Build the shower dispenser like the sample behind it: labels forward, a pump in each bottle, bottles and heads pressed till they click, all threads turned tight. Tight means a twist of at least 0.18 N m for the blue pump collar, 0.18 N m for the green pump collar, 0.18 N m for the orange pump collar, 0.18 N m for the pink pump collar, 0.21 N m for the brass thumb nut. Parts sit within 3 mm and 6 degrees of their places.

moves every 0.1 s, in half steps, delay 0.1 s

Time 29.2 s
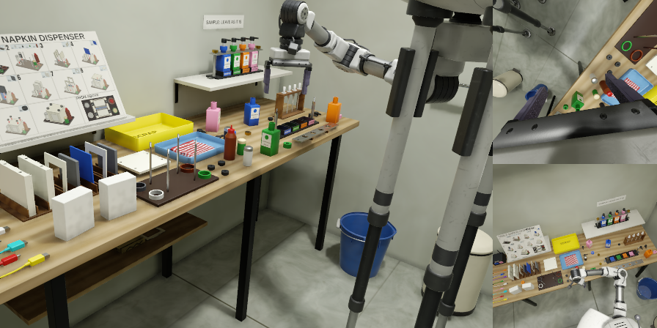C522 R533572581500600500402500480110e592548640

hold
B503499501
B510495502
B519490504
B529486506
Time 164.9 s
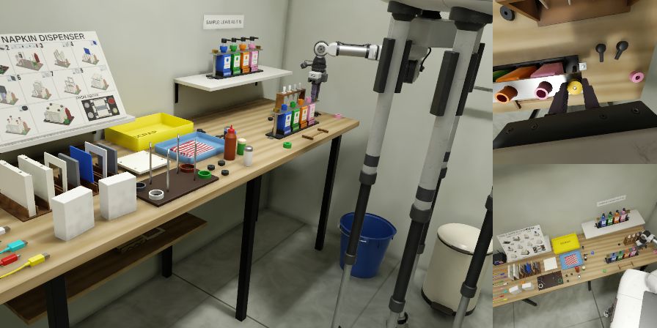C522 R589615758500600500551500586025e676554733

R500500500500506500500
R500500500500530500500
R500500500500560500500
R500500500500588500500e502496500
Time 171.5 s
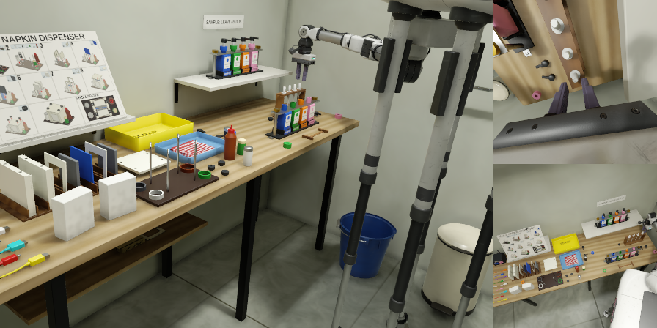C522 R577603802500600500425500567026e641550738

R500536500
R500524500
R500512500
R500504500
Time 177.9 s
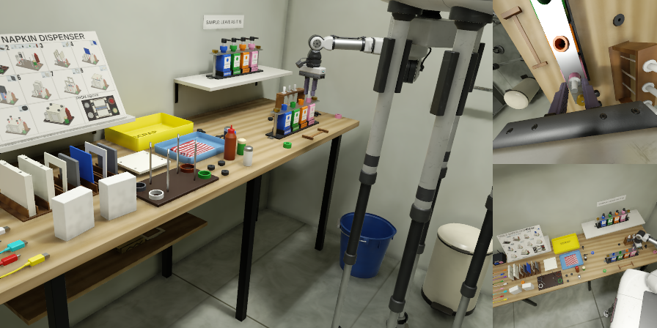C522 R581609747500600500426500567026e670547735

R495442522
R490436543
R482454570e471476504
R478478588e458492508
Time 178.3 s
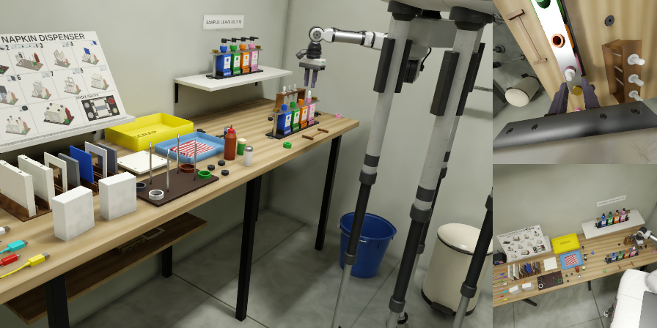C522 R579596753500600500426500567026e666541735

R474492597e450498509
R474498599e442502510
R474498599e436504509
R476500598e430508508
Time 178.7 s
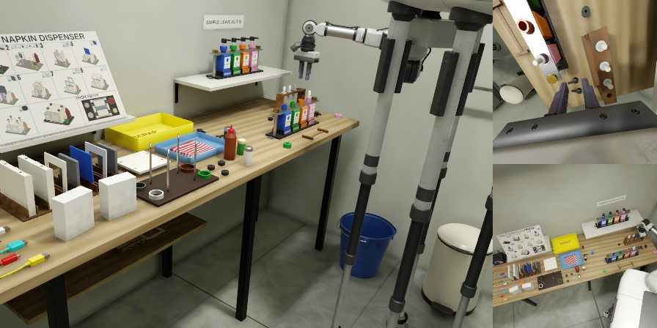C522 R575595771501600500426501567026e658541737

R477510590500500502500e433508505
R482522574e439514504
R487528547
R493530521
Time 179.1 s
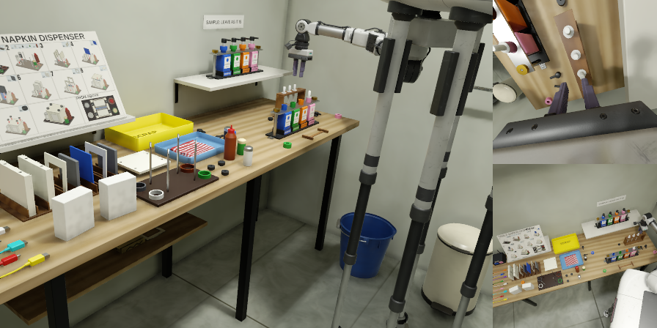C522 R570596790500600499426501567026e644543738

R499520506
hold
R500502500
hold
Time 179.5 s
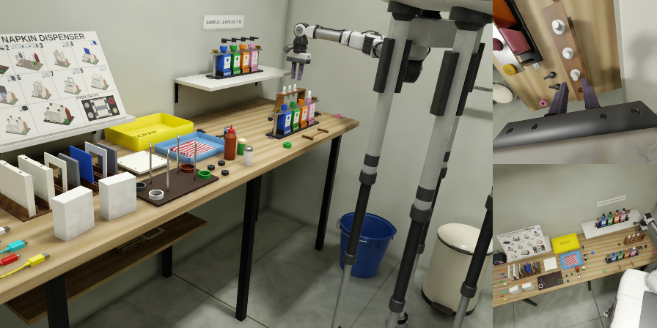C522 R570600792500600499426500567026e642545738

hold
hold
R498516500
R498532500502498500500
R498542502
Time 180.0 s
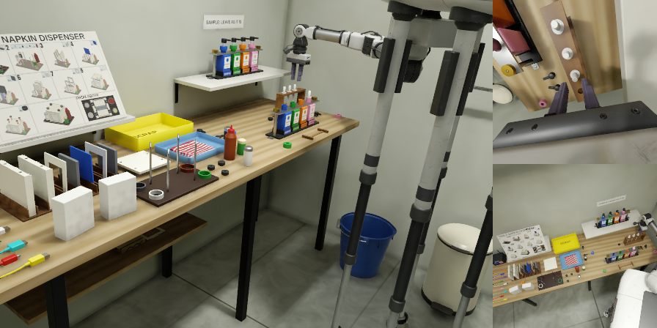C522 R569604792500600500425500567026e642547738

R500542502
R500536500
R500524500
R500512500
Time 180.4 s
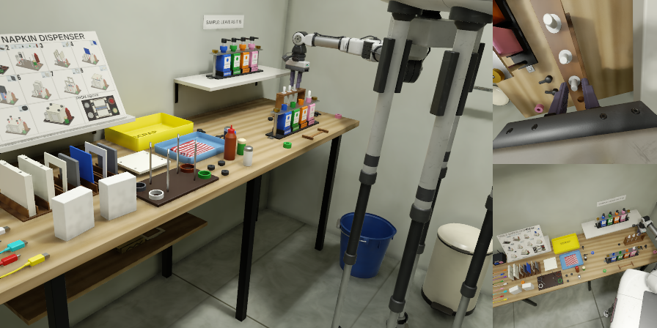C522 R569610792500600500425500566026e642551738

hold
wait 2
R500498500500500498474
hold
R500500500500500500500
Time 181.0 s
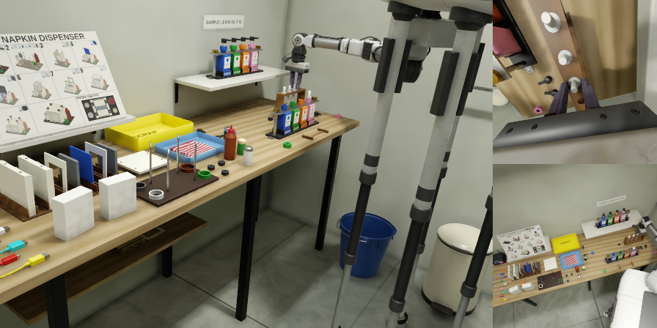C522 R569611792500600501425500566026e642552738

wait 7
R500502500
hold
hold
R500484500
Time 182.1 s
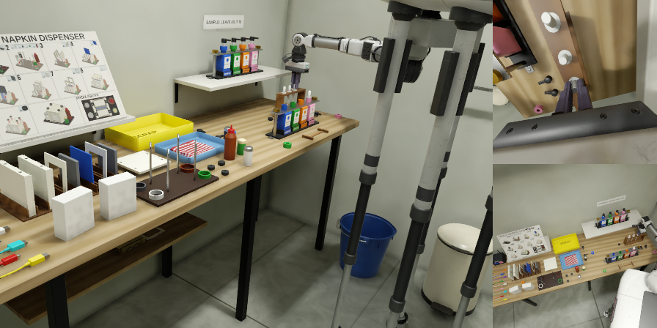C522 R569611792500600501425500566010e642552738

R500460500e498476500
R500428500e494458499
R500406500e490448497
R500394500e491446493
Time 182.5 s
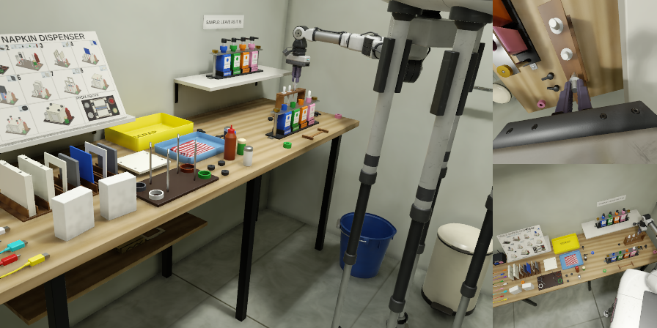C522 R569601792500600500425500566010e642547738

R500392500e483448494
R500394500e483450490
R499396496e482450487
R500404484e489452488
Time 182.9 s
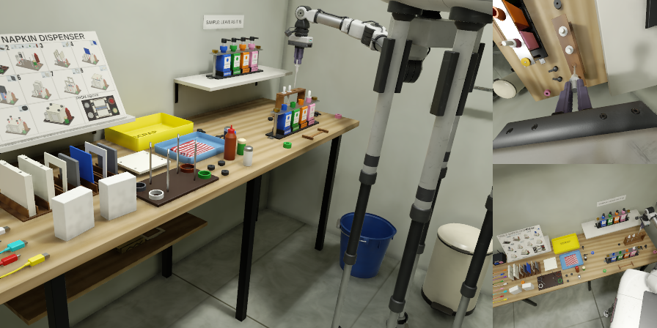C522 R569575792500600501425500566010e638533736

R501420464e510458489
R503462434e543478496
R503500409e563494501
R502520397e567502499
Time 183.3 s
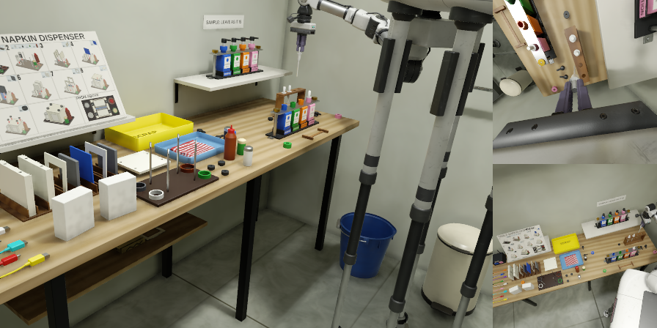C522 R569566780500600501425499567010e645528735

R503524393e555504500
R503524391e547506498
R503524393e539504497
R503522393e533502496
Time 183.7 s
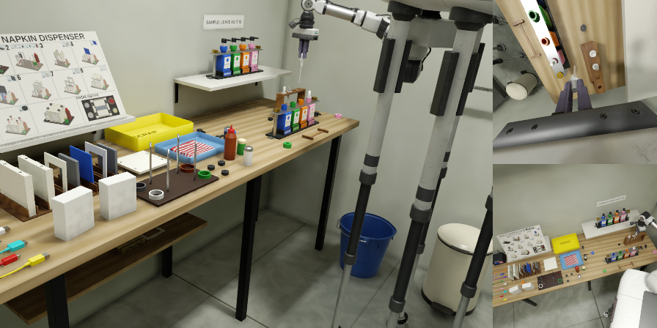C522 R570570760500600501425499566010e654528734

R502522395e523502497
R502522399e516502498
R502524411e510502499
R500526439
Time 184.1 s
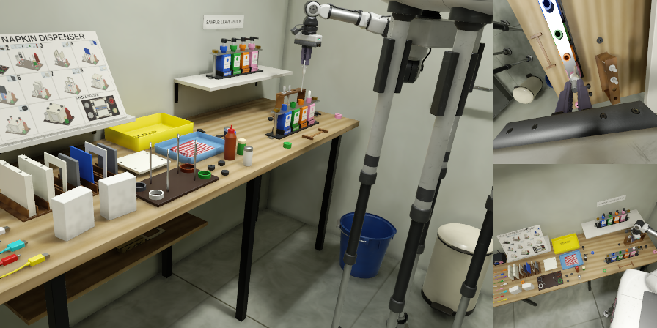C522 R570575737500600501425499566010e660528733

R500526470
R499518490
hold
hold
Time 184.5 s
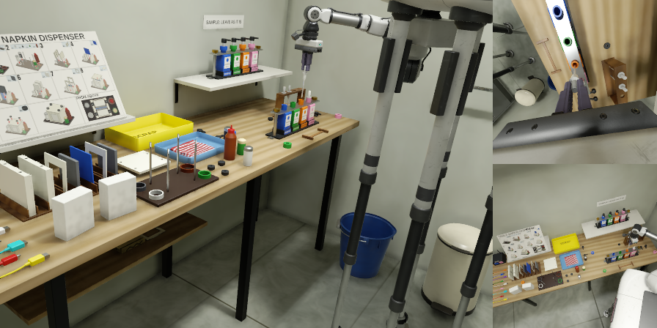C522 R570578733500600500425500566010e660529734

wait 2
R498520502
R498544502500502498500
R498574502
R498592500500500500500e501540508
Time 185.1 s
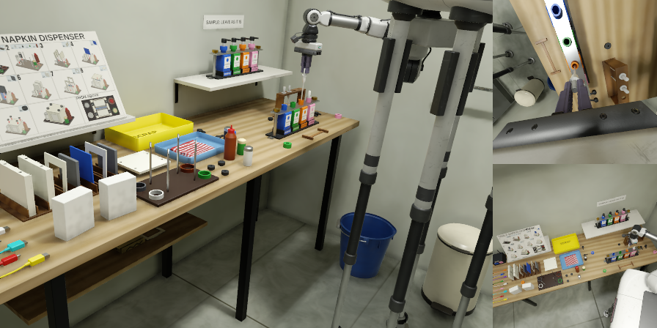C522 R570583733501600500426500567010e660532734

R500586500
R500568500
R500550500
R500540500
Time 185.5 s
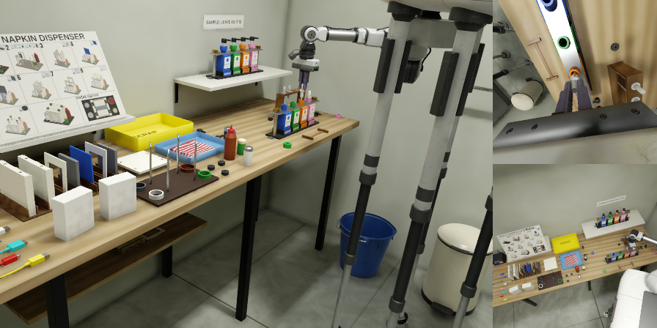C522 R570600733501600500426500567010e660540736

R500534500
R500528500
R500516500
R500506500
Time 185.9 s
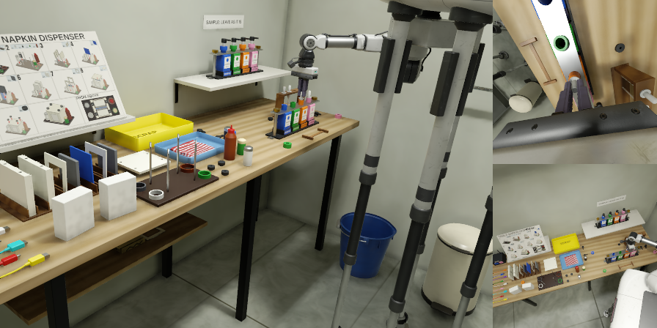C522 R570608733501600500426500567010e660544737

hold
hold
R500500500500500500516
hold
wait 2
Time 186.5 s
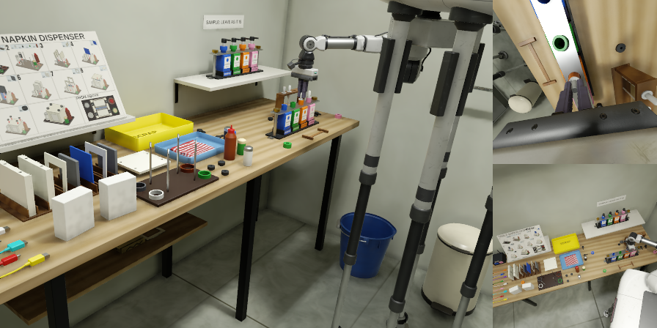C522 R570608733501600500426500567010e660545737

hold
hold
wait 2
R500480500e500484498
R499460504e503472496
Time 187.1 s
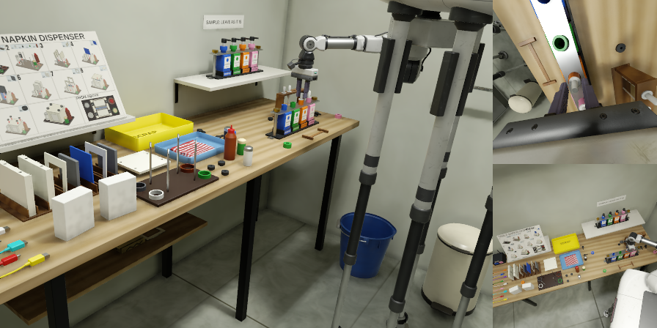C522 R570607733501600500426500567026e660543737

R496440526
R493436552
R487454579
R485480597e477496503
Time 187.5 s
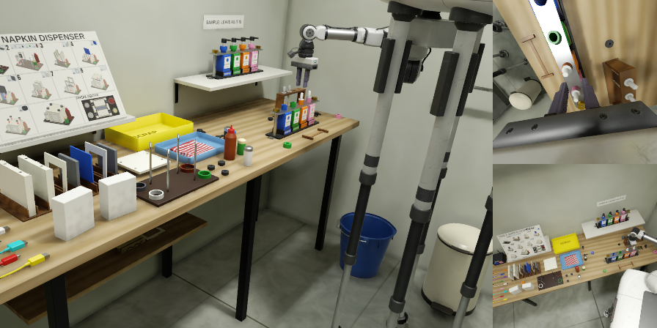C522 R568595743501600500426500567026e658539736

R483496605e471502504
R481500604500500500500e463506505
R481500606e457508504
R481502604e451510503
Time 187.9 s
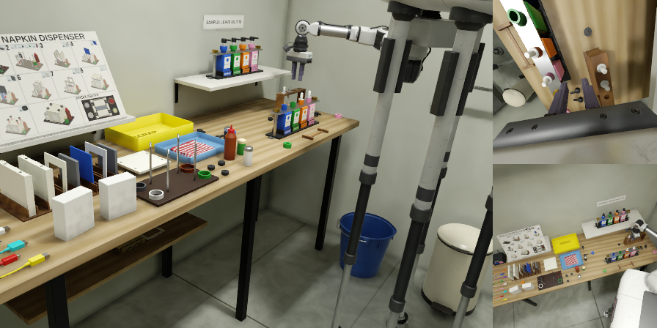C522 R565595762501600499426501567026e653539737

R485510597e449516503
R486520583e451516501
R491528553
R495530523
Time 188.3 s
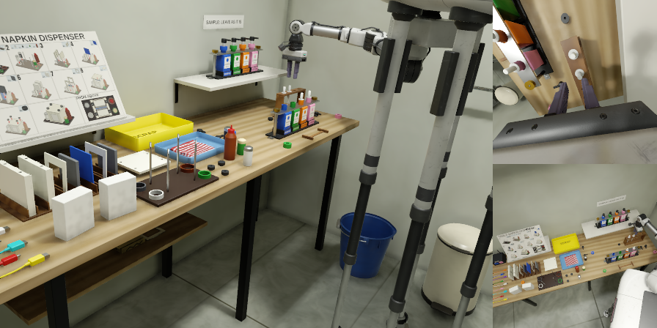C522 R562598782501600499426501567026e641543738

R499520506
R500508502
hold
hold
hold
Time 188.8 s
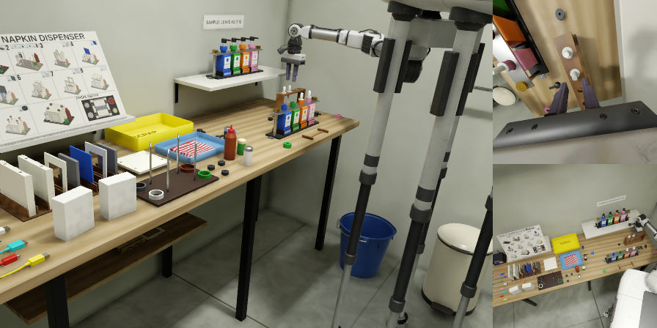C522 R562600782501600500426501567026e640544738

R498516500500500502500
R498532500
R498542500
R498542500
R498534500
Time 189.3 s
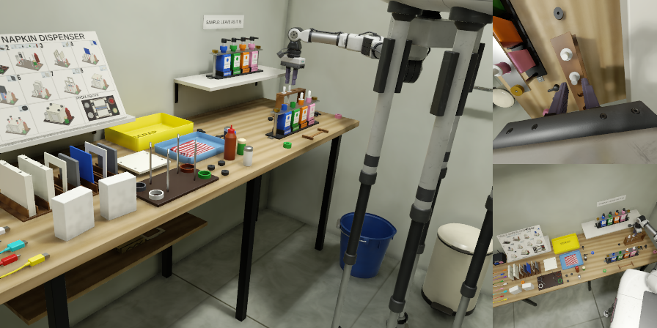C522 R562607782500600500426500567026e641549738

R500524500
R500512500e500500500
hold
hold
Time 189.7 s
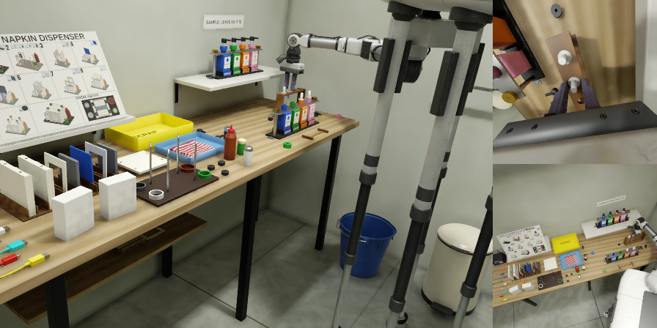C522 R562611782500600500426500567026e641550738

hold
R500500500500500500474
hold
hold
hold
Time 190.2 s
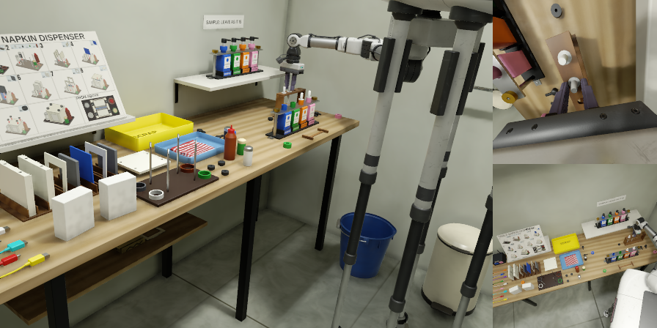C522 R562611782500600500426500567011e641550738

hold
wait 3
R500480500
R500454500
R500422500
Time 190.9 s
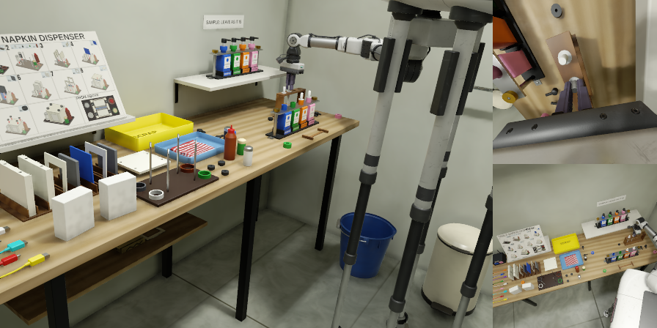C522 R562610782500600500426500567010e641549738

R500402498e497448494
R500390498e493440491
R501388496e491442489
R500392486e496446487
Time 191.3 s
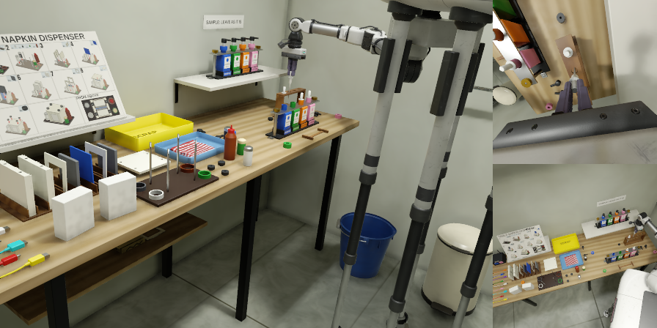C522 R562591782500600500426500567010e640539737

R500400468
R499428437
R499462409
R498494395e539486497
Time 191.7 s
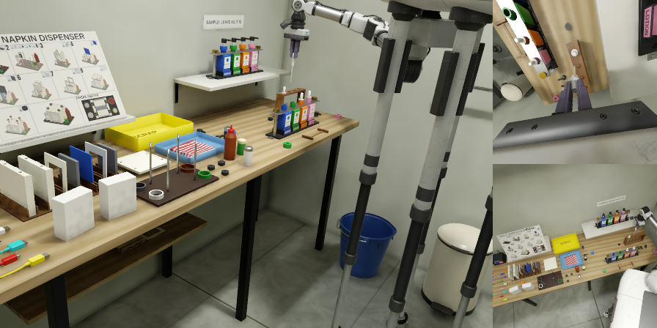C522 R561571775500600500426500567010e641529735

R497512391e537490497
R497522389e529496498
R495524388e520500499
R497524389
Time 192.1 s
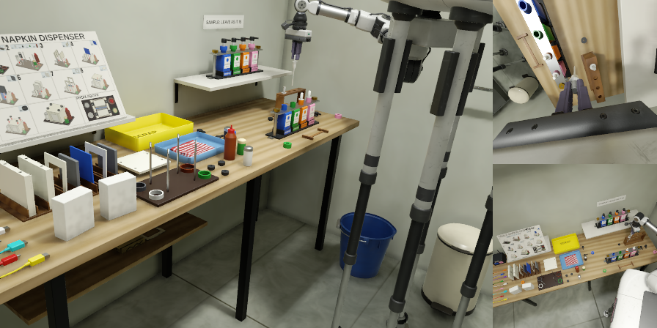C522 R561571753500600501426499567010e648527734

R497524389
R497524395
R495520404e490494499
R498516427500500498500
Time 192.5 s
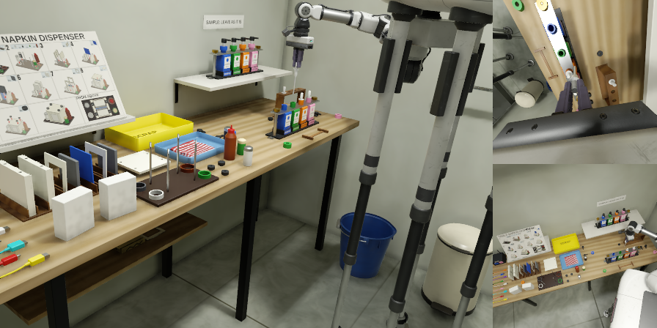C522 R560576730500600500426499567010e650528734

R499510451
R499506476
hold
R500500500
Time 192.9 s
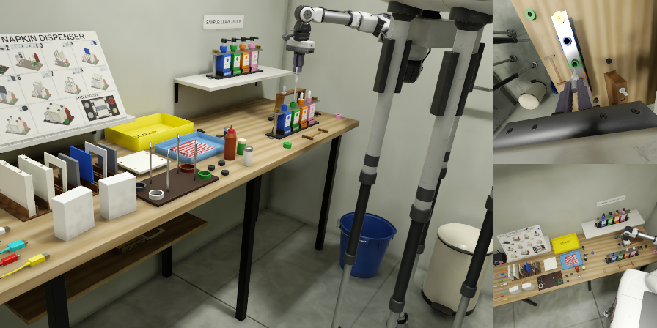C522 R560578718500600501426500567010e648526734

hold
hold
R498520502
R496544501498500502500
R496574501
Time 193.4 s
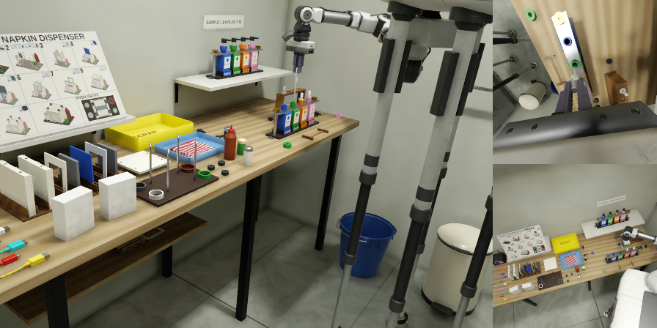C522 R559580718501600500426500567010e648527734

R498592500e499540510
R500586500
R500568500
R500552500
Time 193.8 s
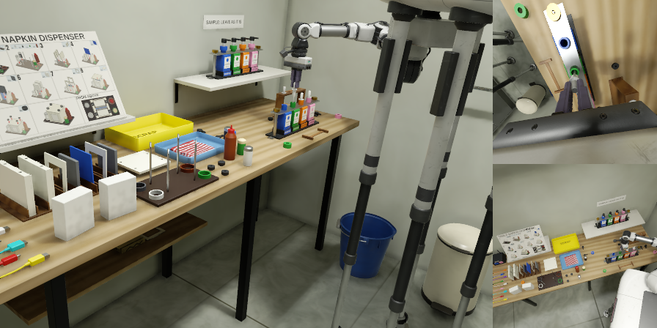C522 R559597718500600499426500567010e648535736

R500540500
R500532500
R500528500
R500518500
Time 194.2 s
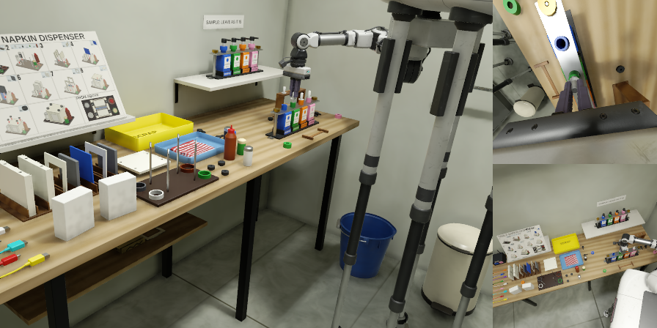C522 R559606718500600499426500567010e647540737

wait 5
R500498502
hold
hold
hold
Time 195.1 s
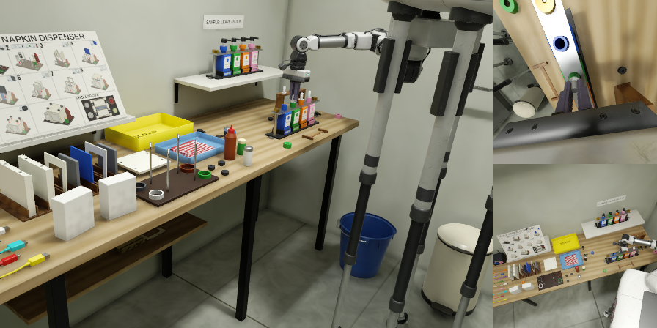C522 R559608718500600499426500567010e647541738

R498500500502500500516
hold
hold
R500500500500500500500
hold
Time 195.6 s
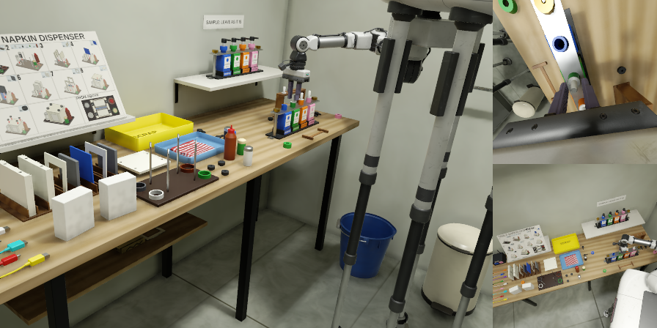C522 R559608718500600500426500567026e647541737

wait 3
R500480500e500484498
R499456506e503474496
R498438530e507470495
R496438560e507476495
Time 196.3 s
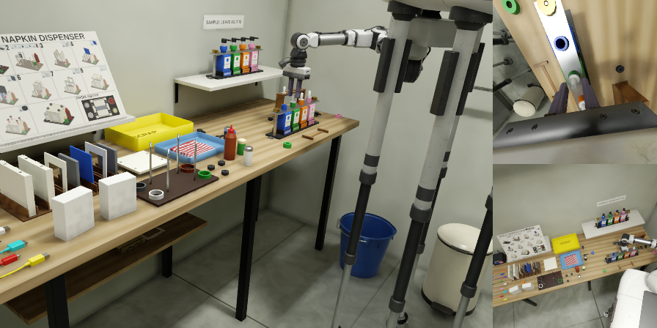C522 R559602719500600500425500567026e648537737

R494458588e505486497
R492482604e498500500
R489496611e490510503
R489498611e479512503
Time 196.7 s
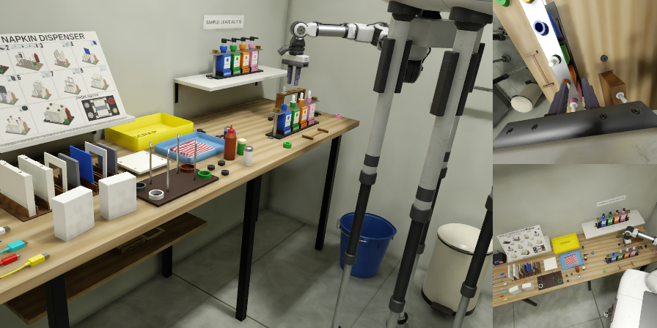C522 R557595738500600500426500567026e647536737

R491500612e473510502
R491502612e469512502
R492508604e467514502
R492516590e464514501
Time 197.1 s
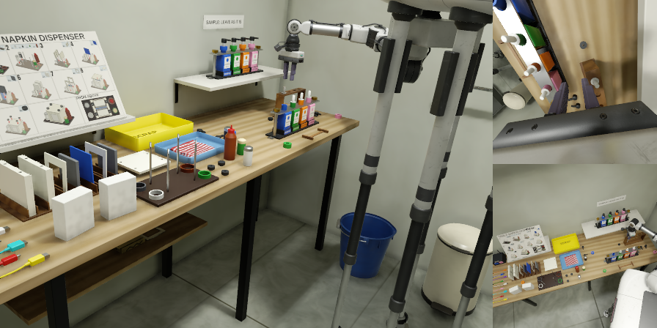C522 R556594759500600499426501567026e643538737

R494526558
R496532528
R499524508
hold
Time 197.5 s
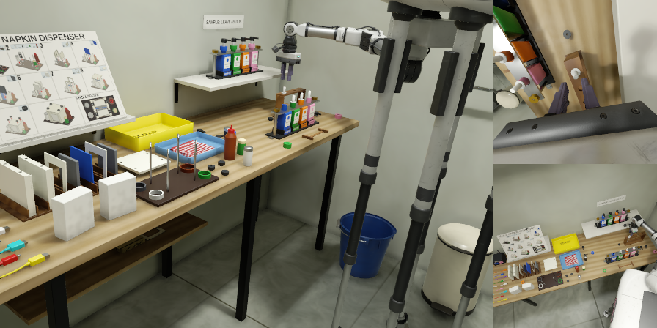C522 R555599772500600500426501567026e638542737

hold
hold
hold
R498516500
R496532497
